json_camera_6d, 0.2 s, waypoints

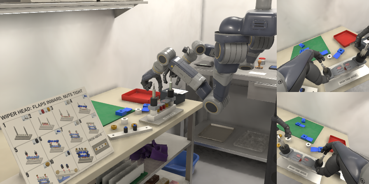R 182 -56 1822, -19 98 -1, -83 -15 54, 52, tips 15 13 125, 24 80 126, 7 81 126, -10 41 66, -22 39 60. L 79 -17 1676, 19 82 53, 83 15 -53, 52, tips 15 -13 125, 24 -80 125, 6 -81 125, -10 -41 67, -21 -39 60. Base. Camera 1509, 0 -96 -28
{"right": {"position": [0.182, -0.056, 1.822], "rotation": [-0.523, -0.115, -0.845, -0.830, -0.155, 0.535], "gripper": 0.052, "thumb": [0.015, 0.013, 0.125], "index": [0.024, 0.080, 0.126], "middle": [0.007, 0.081, 0.126], "ring": [-0.010, 0.041, 0.066], "little": [-0.022, 0.039, 0.060]}, "left": {"position": [0.079, -0.017, 1.676], "rotation": [0.521, -0.545, 0.657, 0.833, 0.155, -0.532], "gripper": 0.052, "thumb": [0.015, -0.013, 0.125], "index": [0.024, -0.080, 0.125], "middle": [0.006, -0.081, 0.125], "ring": [-0.010, -0.041, 0.067], "little": [-0.021, -0.039, 0.060]}, "base": [0.000, 0.000, 0.000]}

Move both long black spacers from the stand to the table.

{"right": {"position": [0.181, -0.026, 1.832], "rotation": [-0.522, -0.114, -0.845, -0.831, -0.155, 0.534], "gripper": 0.052, "thumb": [0.015, 0.013, 0.125], "index": [0.024, 0.081, 0.126], "middle": [0.007, 0.081, 0.126], "ring": [-0.010, 0.041, 0.066], "little": [-0.022, 0.039, 0.060]}, "left": {"position": [0.078, 0.016, 1.685], "rotation": [0.520, -0.546, 0.657, 0.833, 0.154, -0.531], "gripper": 0.052, "thumb": [0.014, -0.013, 0.125], "index": [0.024, -0.080, 0.125], "middle": [0.006, -0.080, 0.125], "ring": [-0.010, -0.041, 0.067], "little": [-0.021, -0.039, 0.060]}, "base": [0.000, 0.000, 0.000]}
